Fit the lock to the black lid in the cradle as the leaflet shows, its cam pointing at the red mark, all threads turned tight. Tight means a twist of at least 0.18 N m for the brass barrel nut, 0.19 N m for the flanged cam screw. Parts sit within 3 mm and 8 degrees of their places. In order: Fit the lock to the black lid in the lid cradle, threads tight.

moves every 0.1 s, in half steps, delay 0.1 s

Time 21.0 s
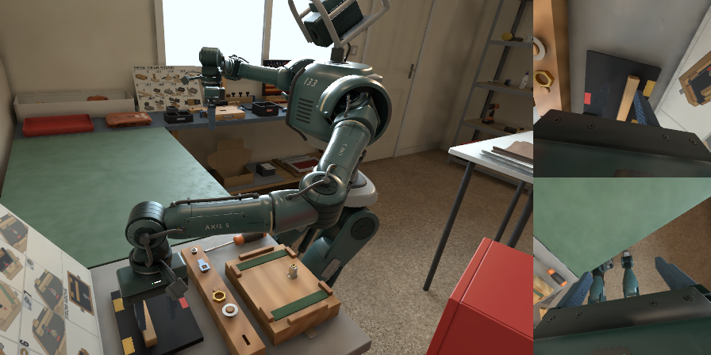C526 R455588528500600500479500598110e465551600 L457638363500600499415500447044e529577384

L490500508
L477500517
L469502525
L467502529
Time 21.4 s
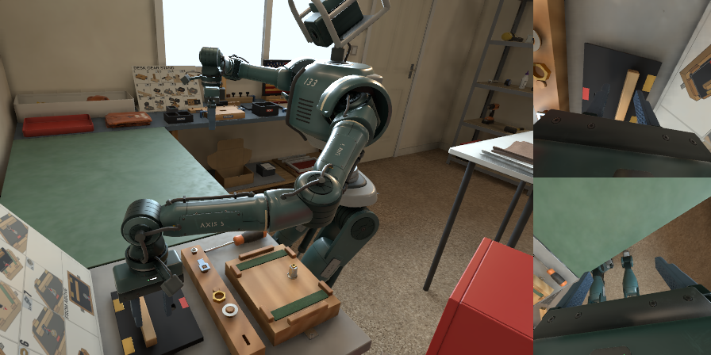C526 R455588528500600500479500598110e465551600 L453638366500600499415500447044e525578386

L467504529
L469506527
L479518517
L492528506
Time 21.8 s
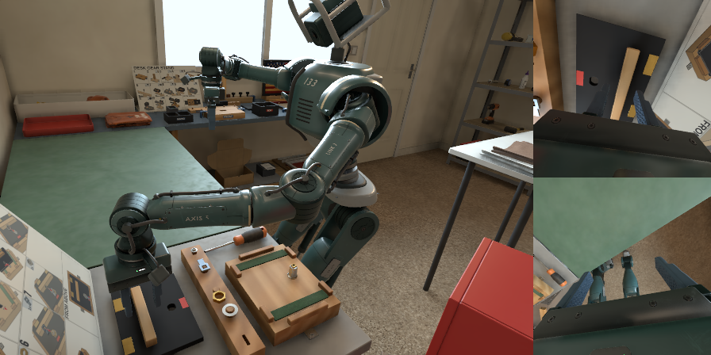C526 R455588528500600500479500598110e465551600 L447640371500600499415500447044e519579390

L498532502
L500530502
L500518500
hold
